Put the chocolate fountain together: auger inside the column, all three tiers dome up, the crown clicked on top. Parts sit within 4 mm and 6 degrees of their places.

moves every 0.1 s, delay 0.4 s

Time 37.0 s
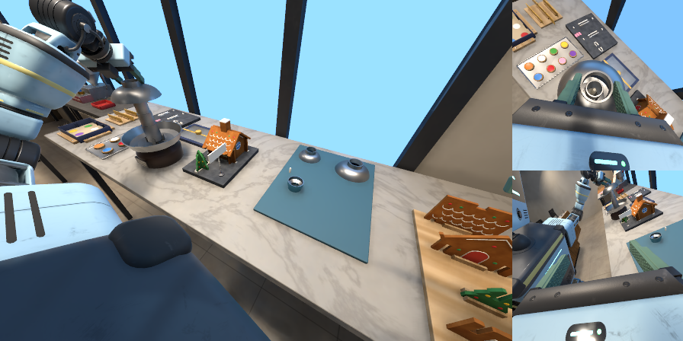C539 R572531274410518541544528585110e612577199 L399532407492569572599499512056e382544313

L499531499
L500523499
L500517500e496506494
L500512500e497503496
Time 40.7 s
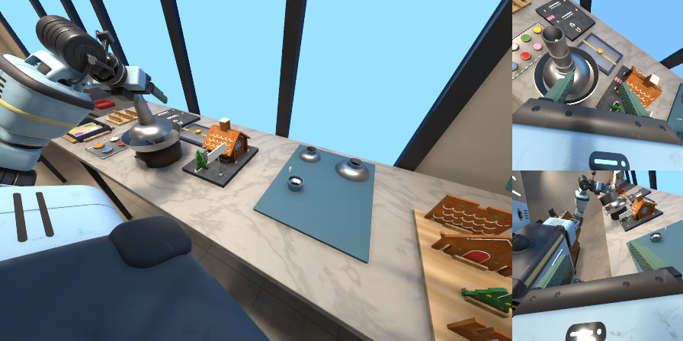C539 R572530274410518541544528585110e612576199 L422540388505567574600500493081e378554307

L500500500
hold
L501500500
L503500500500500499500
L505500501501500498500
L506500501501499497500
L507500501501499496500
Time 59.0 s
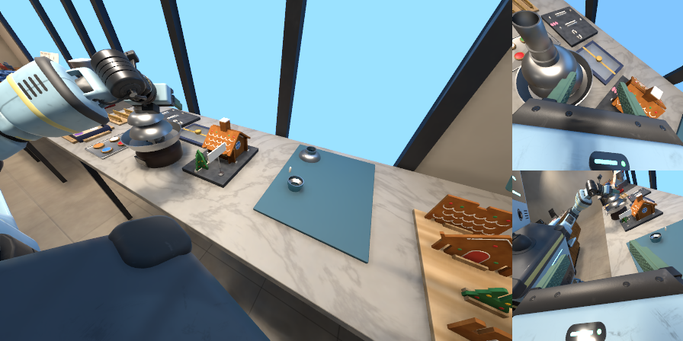C539 R572530274410518541544528585110e612576199 L435549395497558581600501502075e376540307

L555508501499509500500
L556509501499509500497e530500526
L556509501499509500497e531499524
L555509501499508500500e533501522
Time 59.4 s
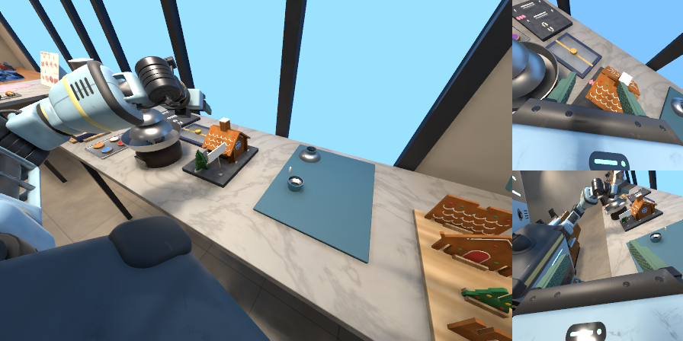C539 R572530274410518541544528585110e612576199 L459553395508559580599501490075e387541319

L555511500499508500500e536502521
L555513500500509500500e535502518
L553516501500509500500
L552519501499509500500
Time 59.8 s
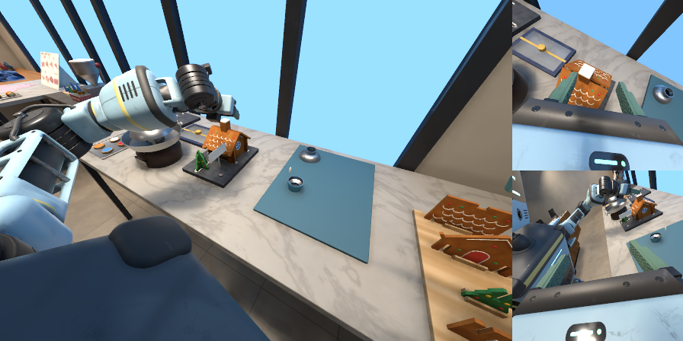C539 R572530274410518541544528585110e612576199 L483557396518561577597501477072e402541330

L552521500499509500500
L551522500499509500500
L551524500499509500500
L550524500500508500500e537508506
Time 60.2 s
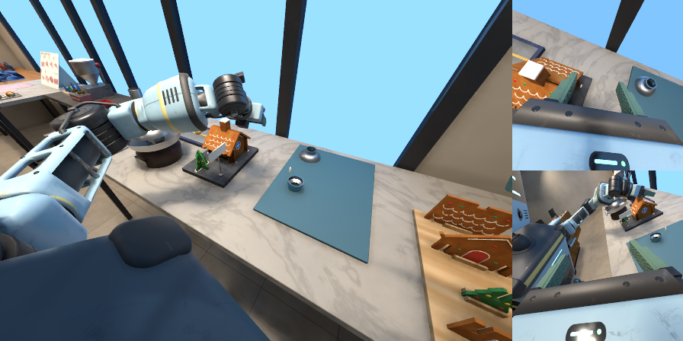C539 R572530274410518541544528585110e612576199 L507564396527562574594501465072e417543337

L549525500500508500500e537508504
L549524500500507499500e539509502
L547524500500505500500
L543522500500504500500
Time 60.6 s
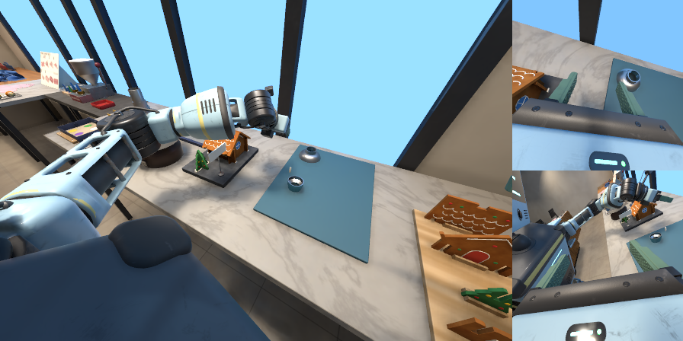C539 R572530274410518541544528585110e612576199 L529574396536563569588501453072e434547341

L535518500
L526514500
L516509500
L508505501
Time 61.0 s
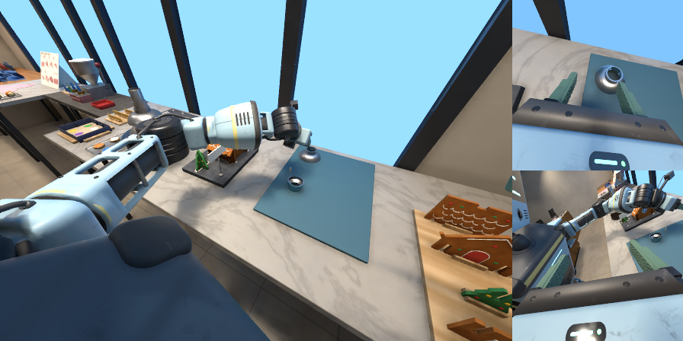C539 R572530274410518541544528585110e612576199 L549584395542563565584500446072e451551341

L503501501
hold
hold
hold
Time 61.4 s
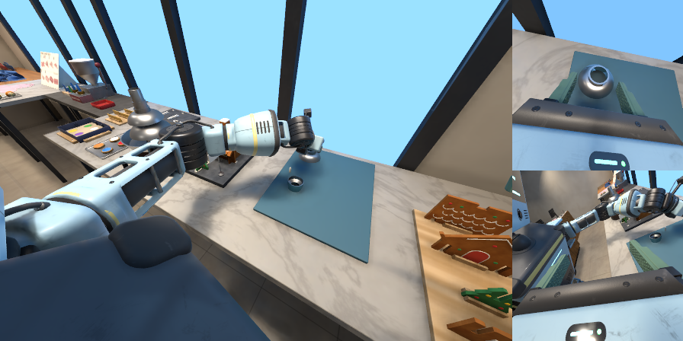C539 R572530274410518541544528585110e612576199 L557589396542563565584500445072e460554339

L503504505
L507509510
L509513511
L509512511
L506509509
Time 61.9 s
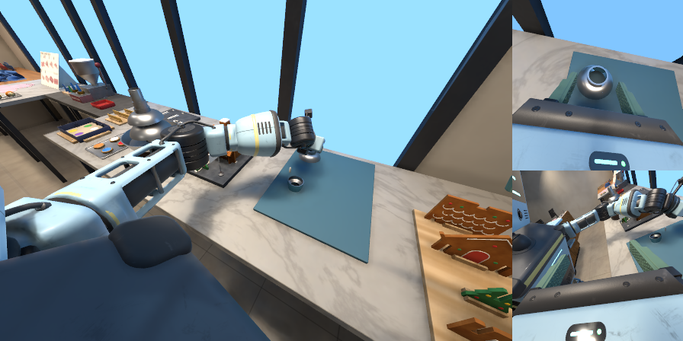C539 R572530274410518541544528585110e612576199 L558589396542563565584500445072e461554339

L504506506500501500460
L502503503500500500460
L501501501500500500460
L501500500500500500460
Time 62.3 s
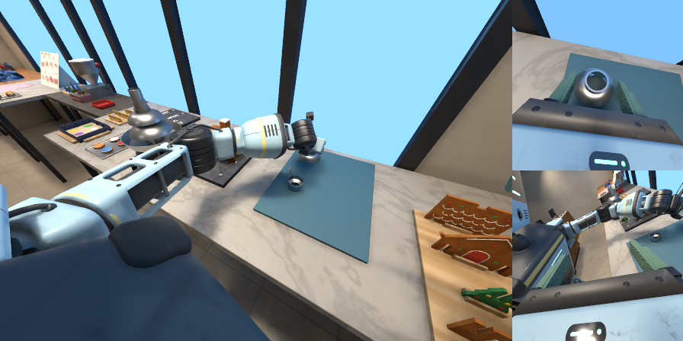C539 R572530274410518541544528585110e612576199 L562594401542563565584500445072e467556337

L500500500500500500490
L500500500500500500490
L500500500500500500490
hold
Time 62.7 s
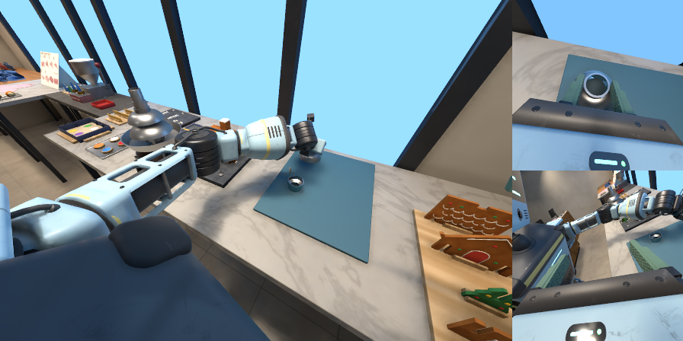C539 R572530274410518541544528585110e612576199 L562595402543564564583500445044e468556337

hold
L499490500
L497478500
L487466501
L475462501e472481509
L462465501500498500500e461482509
L454472501500497500500e456487507
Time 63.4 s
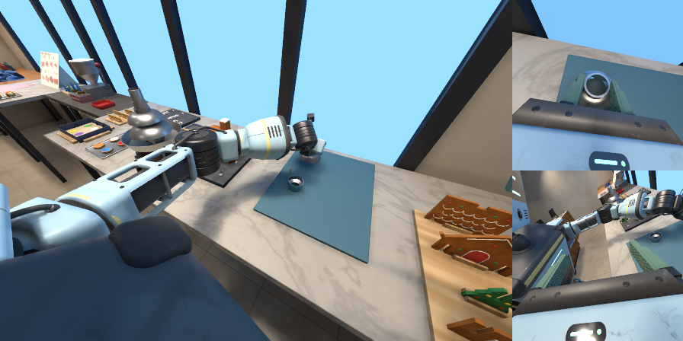C539 R572530274410518541544528585110e612576199 L562592402543563565584500445044e467554337

L450475502500496500500e454490504
L449476502499494500500e458489502
L449476502499493500500
L449476502500492500500
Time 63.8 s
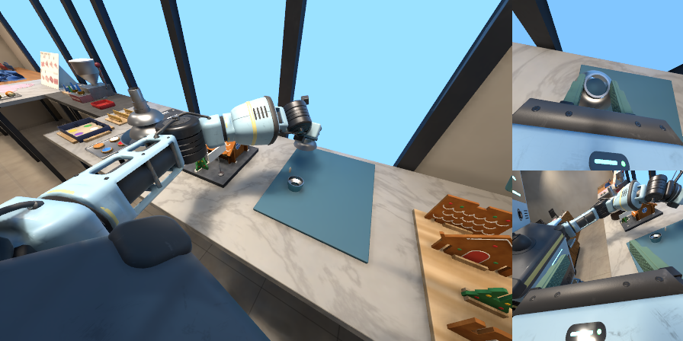C539 R572530274410518541544528585110e612576199 L550578402541563565584500446044e452548341

L448475502500492500500
L449476502499492500500
L449476502500491500500
L449476502500491500500
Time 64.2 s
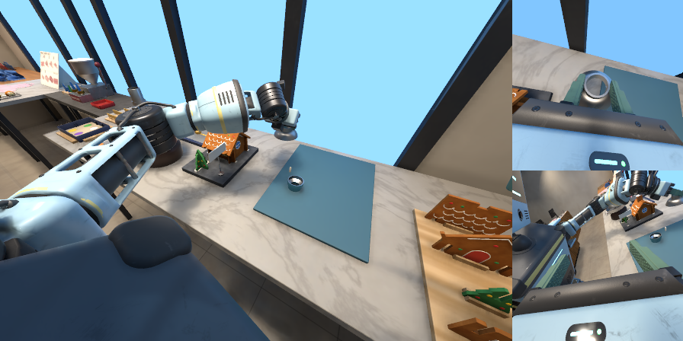C539 R572530274410518541544528585110e612576200 L528566403536563569589500454044e433543341

L448477502500492501500
L448478502500492501500e468490488
L448479502500491500500e470491487
L447480501499491500500e472496486
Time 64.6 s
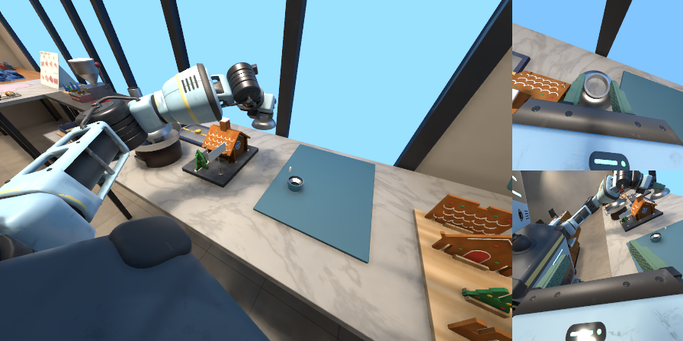C539 R572530274410518541544528585110e612576199 L506556404527563573594500465044e418540337

L447481501499492500500
L447481502500492500500
L447481502500492500500
L447481501500492500500
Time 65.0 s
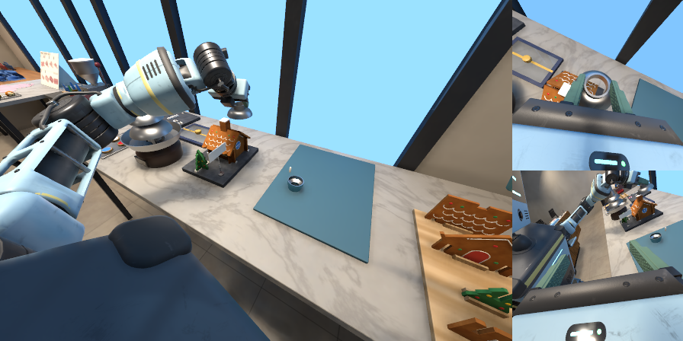C539 R572530274410518541544528585110e612576199 L483547405518563575597500477044e405538332

L446481501500491500500
L446481501500491500500
L447482502500492500500
L447482502500492501500
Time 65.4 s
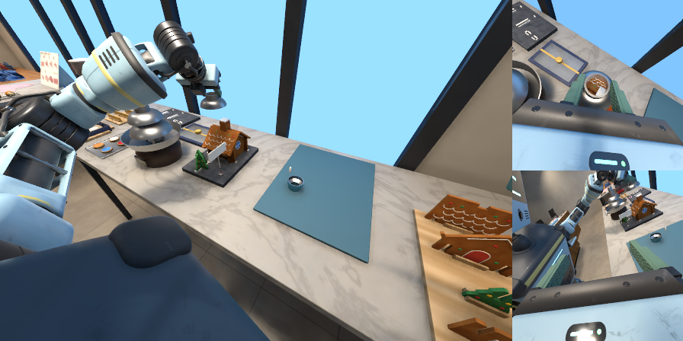C539 R572530274410518541544528585110e612576199 L460539405509564576599500489044e395537325

L446482501501492501500
L446484501501493500500
L446487501500495500500
L448491501500497500500
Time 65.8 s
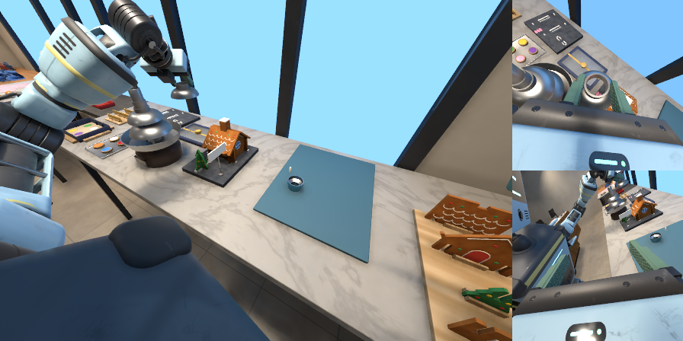C539 R572530274410518541544528585110e612576199 L434530406498564577600500503044e388538320

L455497500500498500500
L464503500
L478511500
L490516500
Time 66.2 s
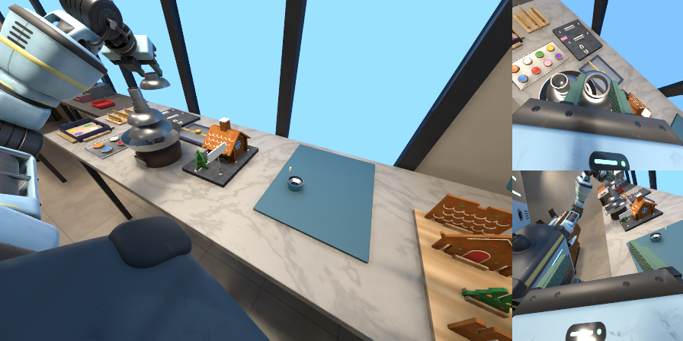C539 R572530274410518541544528585110e612576199 L410524407492564577599500510044e382539314

L498513500
L500507500
hold
hold
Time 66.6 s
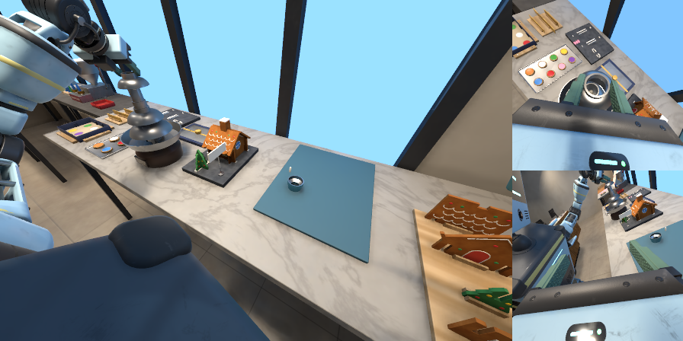C539 R572530274410518541544528585110e612576199 L400527407491564577599500511044e378540309

hold
L499503500
L499507500e498504499
L499509500
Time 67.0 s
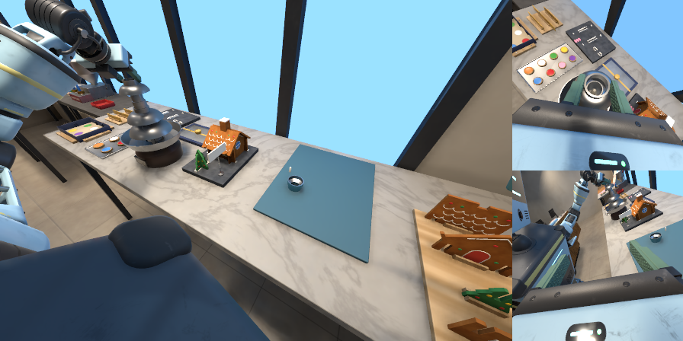C539 R572530274410518541544528585110e612576199 L400530407491564577599500511044e377540308

L500510500
L500514499
L500517499
L499516500
L500515500
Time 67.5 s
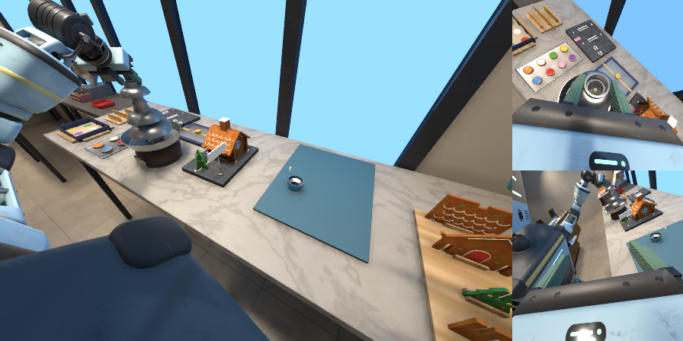C539 R572529274410518541544528585110e612576200 L399533407491564577599500511044e376541307

L500511500
L500507500
L500503500
hold
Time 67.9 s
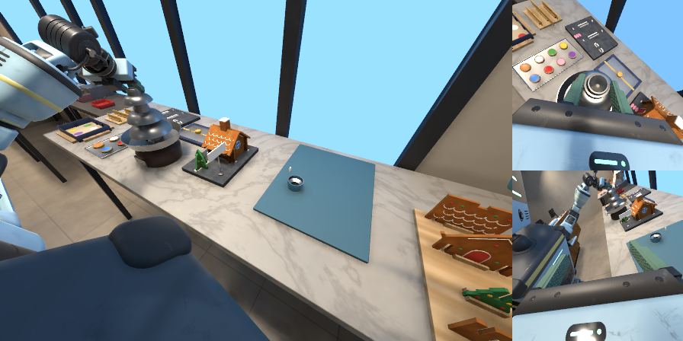C539 R572529274410518541544528585110e612576200 L399539407491564577599500511044e374542304

hold
L500501500500500500525
hold
hold
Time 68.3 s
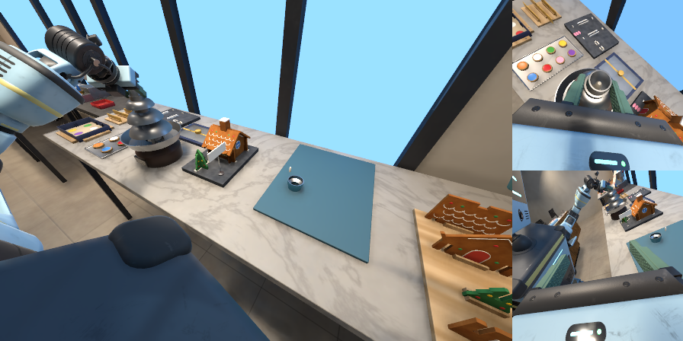C539 R572529274410518541544528585110e612576200 L399542407491563577599500511044e373542303

hold
hold
hold
hold
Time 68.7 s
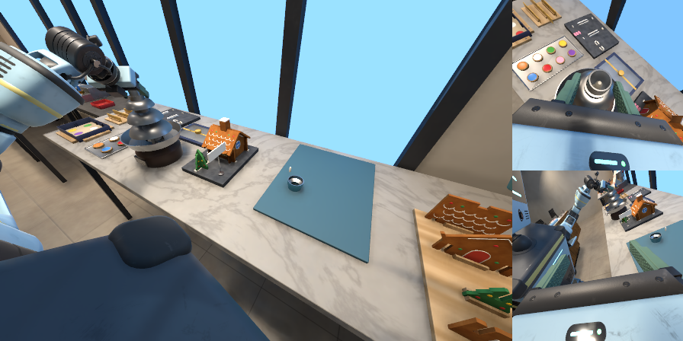C539 R572529274410518541544528585110e612576200 L399542407491563577599500511069e373542303

hold
L501494492
L503488484
L509484478
L518486476500500500503e499503500
L531496480499501500500
L543506486499503500500
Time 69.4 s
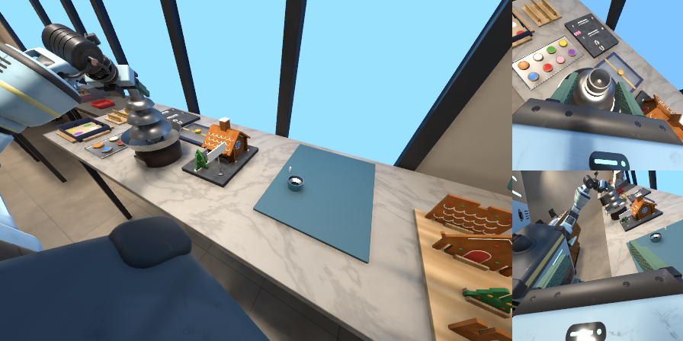C539 R572529274410518541544528585110e612576199 L400540403491563577599500511069e373542301

L550512488499506500500
L552514488499509500500
L552515488499512500500
L552515488498513500500
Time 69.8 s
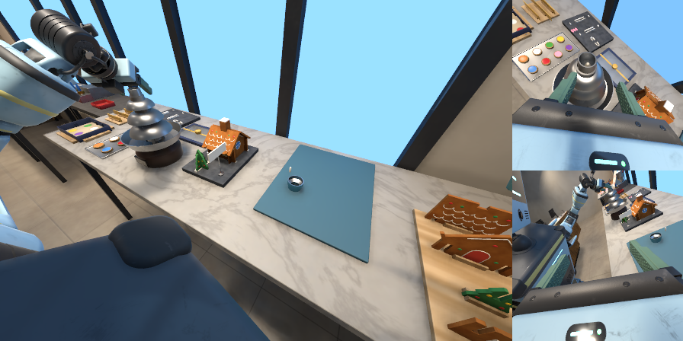C539 R572530274410518541544528585110e612576200 L412538395493564577600500509072e373543302

L552515487498514500500
L553515486499515501503
L552515485499515501500
L551515484498515500503
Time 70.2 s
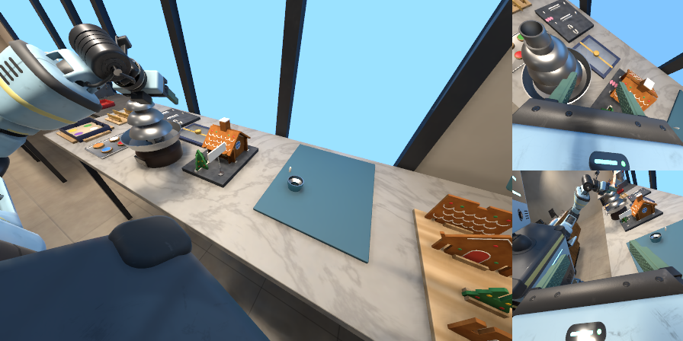C539 R572530274410518541544528585110e612576200 L435544389504565576600501494072e376542306

L551515484498515500500
L551514483499514500500
L551515482499514500500
L551515482499514500500
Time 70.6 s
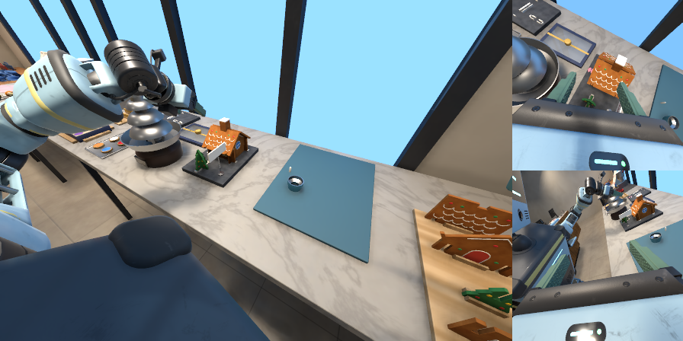C539 R572530274410518541544528585110e612576200 L457551383520566572596502472076e380541312

Re500499500 L550515481498515500503e521497519
L549515481498515500500e522496518
L548518480499514500500e523498518
L546524479499514501500
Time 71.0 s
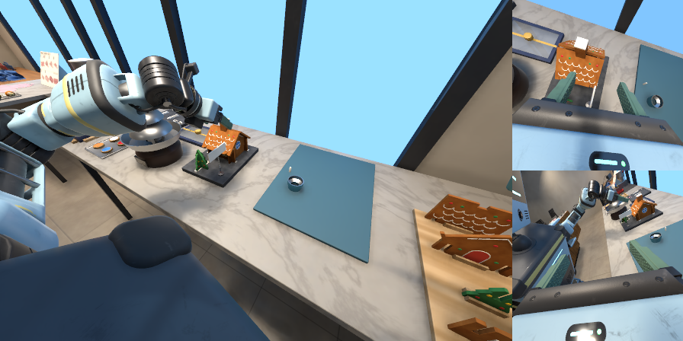C539 R572530274410518541544528585110e612576200 L479557375534568565588502452076e388540320

L544527479499515501500
L542529480499515500500
L540531480499513500500
L539531480499511500500
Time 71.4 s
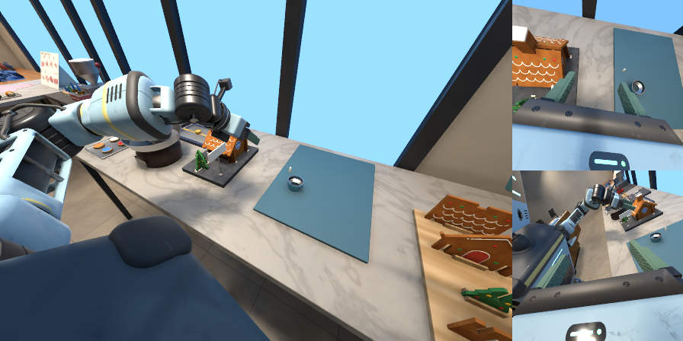C539 R572530274410518541544528585110e612576199 L500565366547569555576501435079e399540328

L537530481499509500500e530506513
L534527483499507500500
L528521487
L520517490500501500500
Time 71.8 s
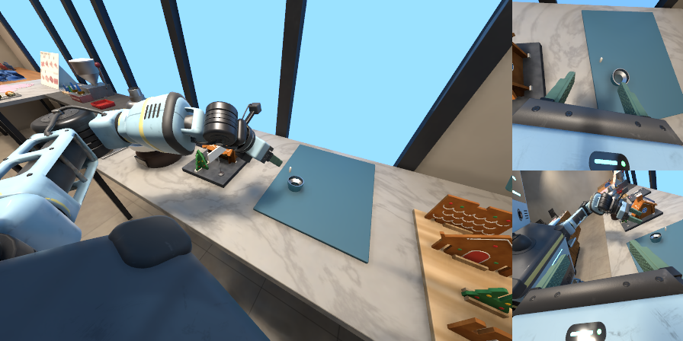C539 R572530274410518541544528585110e612576199 L518579357556570544561501421079e410544334

L513511493500501500500
L507506497
hold
hold
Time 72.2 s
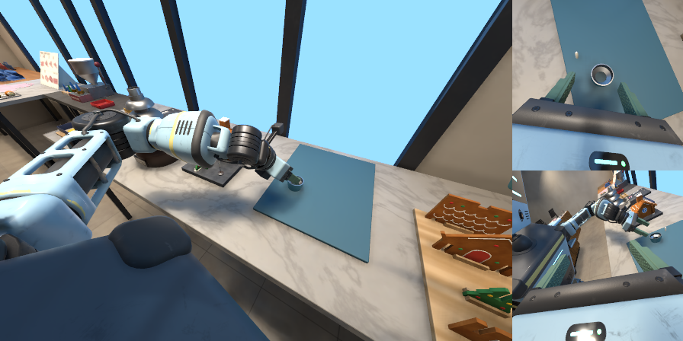C539 R572529274410518541544528585110e612576200 L530588351558571540556500417079e421546338

hold
L505507503
L510514506
L512517508
L512516509
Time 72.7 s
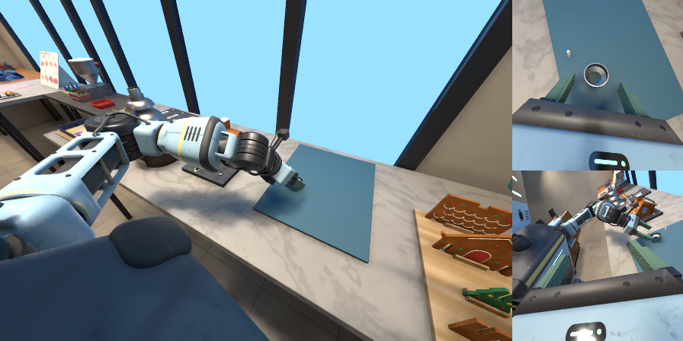C539 R572529274410518541544528585110e612576200 L532589350559571539556500417079e423547339

L509513506
L506508504500500500460
L503504502500500500460
L502502501500500500460
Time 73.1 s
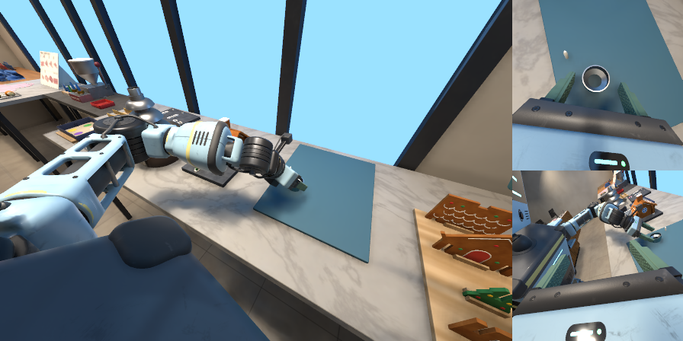C539 R572529274410518541544528585110e612576200 L536595353559571539556500417079e428550339

L501500500500500500460
L500500500500500500460
L500500500500500500490
L500500500500500500490
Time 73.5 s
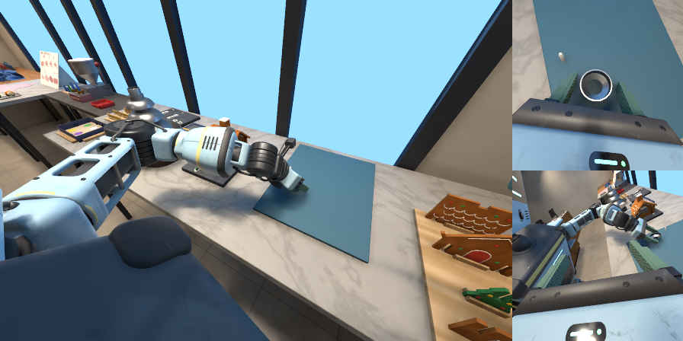C539 R572529274410518541544528585110e612576200 L539598355559571539556500417053e430551340

L500500500500500500490
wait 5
L499490500
L498479501
L490468504e489482499
L481462508500499500500
L470463512500497500500
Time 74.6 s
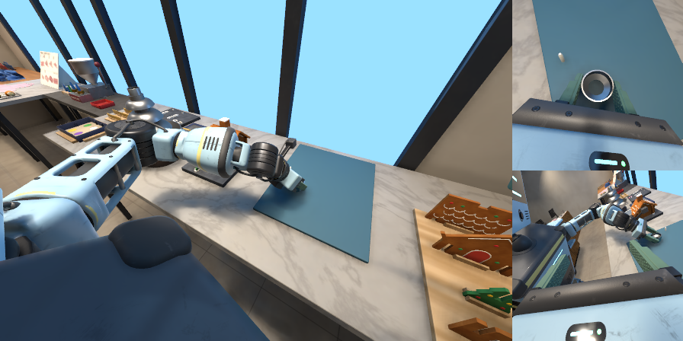C539 R572529274410518541544528585110e612576200 L539598355559571539555500417052e429551340

L462468514500495500500
L458471516500493500500
L457472517500491500500
L457472517500489500500e469490486
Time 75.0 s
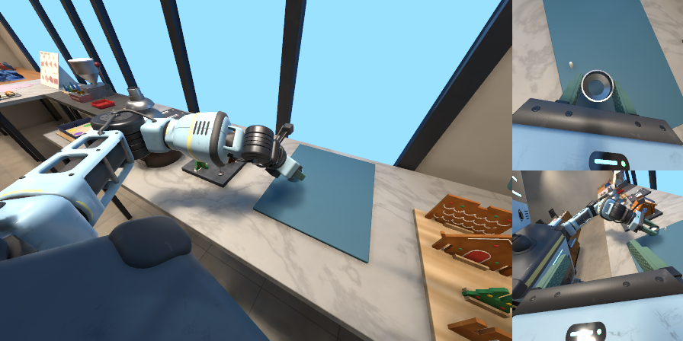C539 R572529274410518541544528585110e612576200 L533584357558571540556500417052e421544338

L457472517500488500500
L456473517500487500500
L455475518500486500500
L454475518500486500500
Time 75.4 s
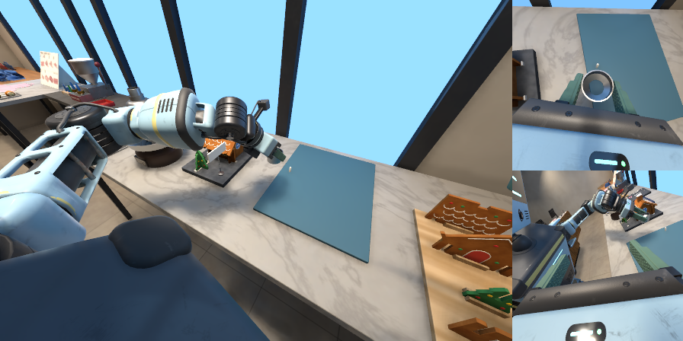C539 R572530274410518541544528585110e612576199 L515571364553571546566500424052e407540333

L454477518500486501500
L453479518500487501500
L452480518500487500500
L451481518500486500500
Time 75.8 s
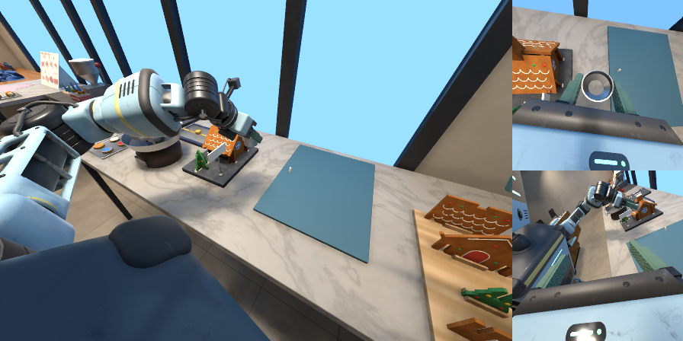C539 R572530274410518541544528585110e612576199 L495560372544571556579500439052e396539326

L451482518500486500500
L452482518500486500500
L451482518500486501500
L451482518500487501500
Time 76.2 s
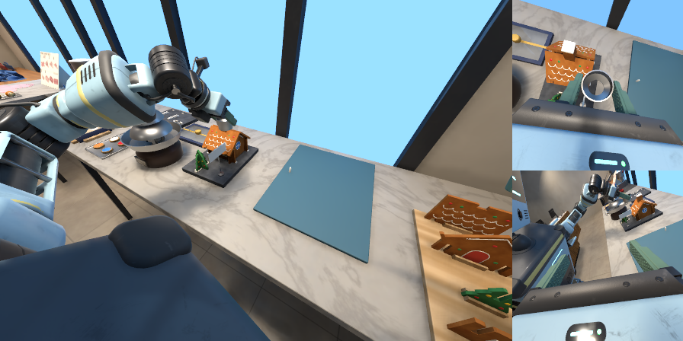C539 R572530274410518541544528585110e612576199 L475551380532571563590500456052e388539320

L452481518501487500500
L451481517501486500500
L451482517500486501500
L451482517500487501500
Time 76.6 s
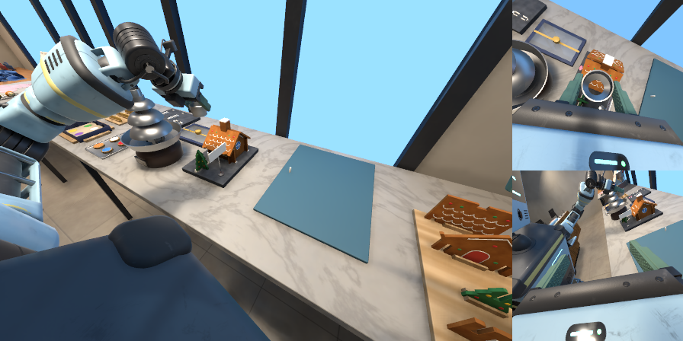C539 R572530274410518541544528585110e612576199 L453544387518571568597500475052e383540315

L451483517500488500500
L451485517500489500500
L452487517501491501500
L457491515501494501500
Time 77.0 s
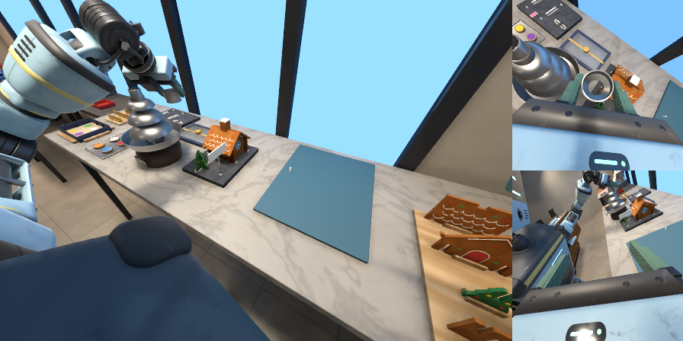C539 R572530274410518541544528585110e612576199 L430535396502571570600500497052e382539314

L463495513500496500500
L472498510
L481499507e499502501
L489499504e499502501
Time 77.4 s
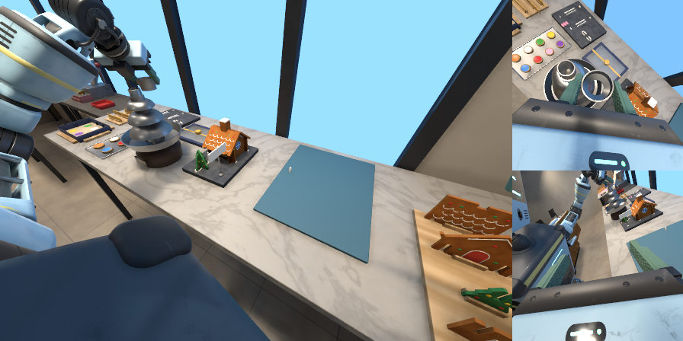C539 R572530274410518541544528585110e612576199 L409529403493571570600500510052e382539313

L495499502e500501500
Le500500500
hold
hold
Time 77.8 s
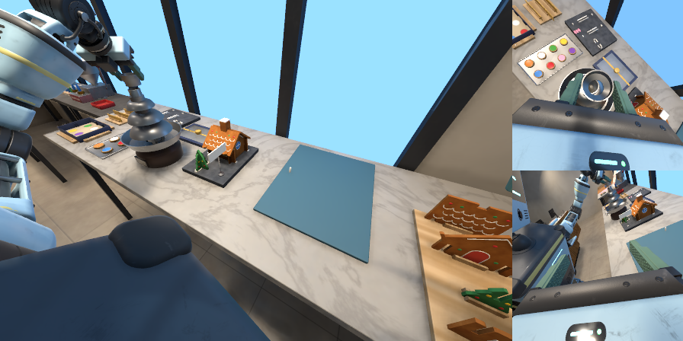C539 R572530274410518541544528585110e612576199 L400528406492571570599500512052e382539313

hold
L500502500
L500504501
L499506501
L499506501
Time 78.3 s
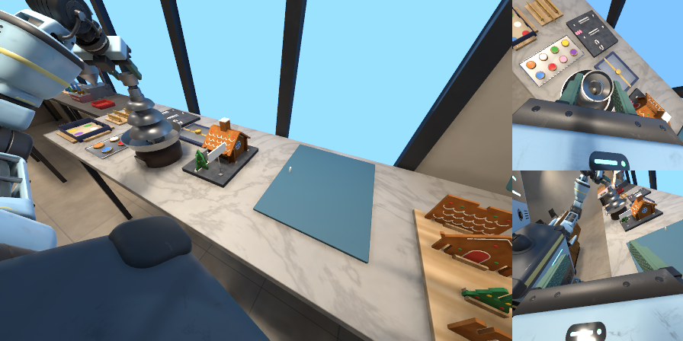C539 R572530274410518541544528585110e612576199 L400528407492571570599500512052e382539313

L500505500
L500505500
L500506500
L500506500
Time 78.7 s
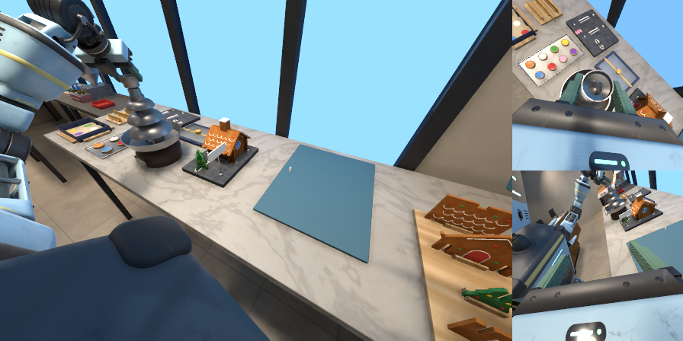C539 R572530274410518541544528585110e612576199 L399530407492571570599500512052e381539312

L500505500
L500505500
L500505500
L500507500
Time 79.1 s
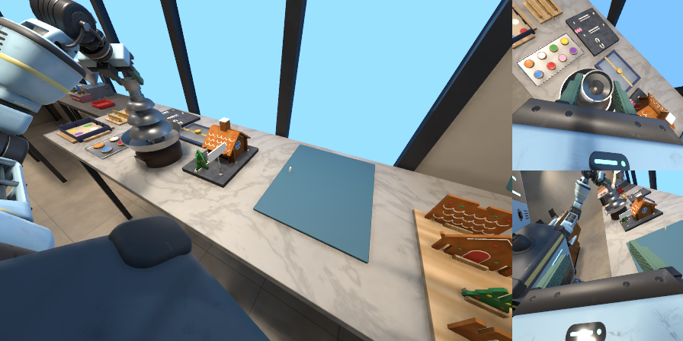C539 R572530274410518541544528585110e612576199 L399533407492571570599500512052e380540311

L499509501e498504499
L499511501e498504499
L499514501e497504498
L499516501
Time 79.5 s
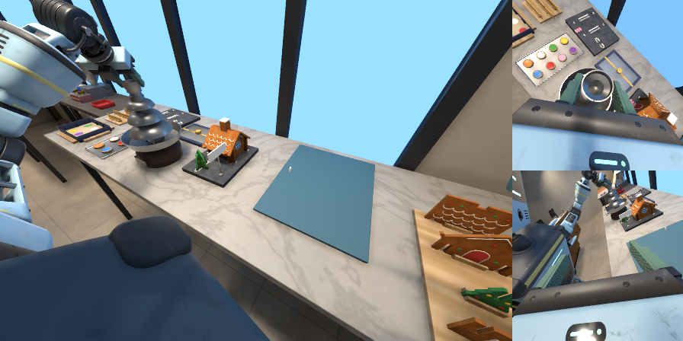C539 R572530274410518541544528585110e612576200 L399534407492570571599500512052e379540311

L499518501
L498520502
L498520502
L498519502
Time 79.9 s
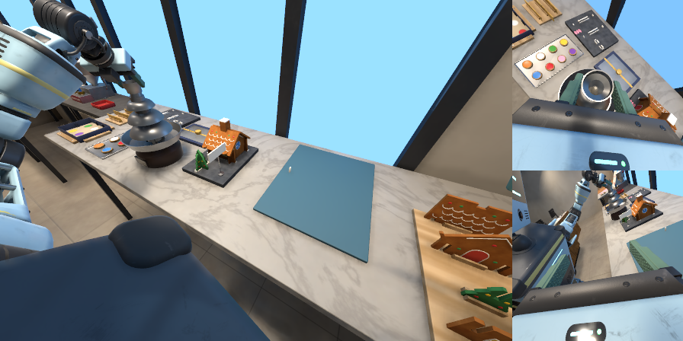C539 R572530274410518541544528585110e612576200 L399534407492569572599499512052e378541310

R499500502 L498502502499500500500
L498502502498500500500
L498502502498500500500
L499502500
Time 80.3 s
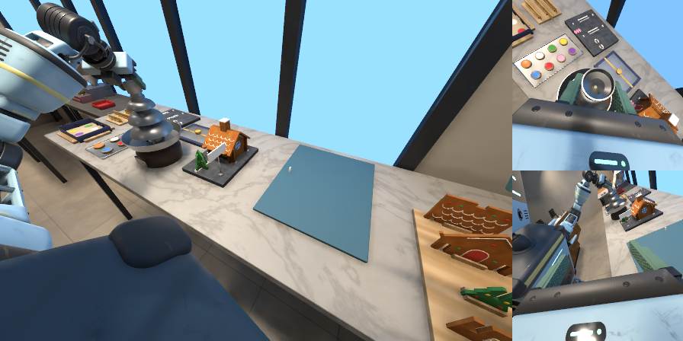C539 R572530274410518541544528585110e612576200 L400536408492568572599499512052e378542310

hold
hold
L498501500498500501500
L498499500
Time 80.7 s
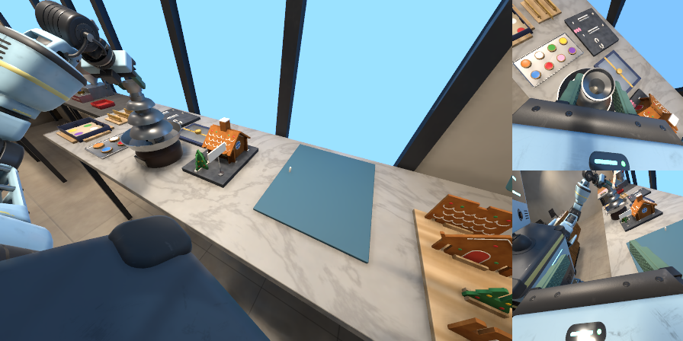C539 R572530274410518541544528585110e612576200 L399535407492569572599499511052e378541310

L499499500498499501500
hold
L500499499
hold
L500499499499500500523
